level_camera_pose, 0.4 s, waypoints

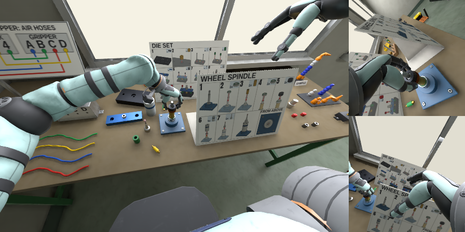R 219 106 299, -47 88 0, -1 0 100, 81, tips 13 -10 103, 18 89 104, 3 90 105. L 3 365 335, -1 100 0, -95 -1 -30, 34, tips 13 -16 105, 20 -63 105, 6 -62 105. Base. Head -15 44. Camera 492, 3 79 62, 100 -4 0
R555527325453588500499500600081t500500500i500500500m500500500 L501591334499600500405499470034t500500500i500500500m500500500 B500500500 E500500

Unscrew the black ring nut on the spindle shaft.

L501591334500600500410500544027t500494499i500505500m500504500
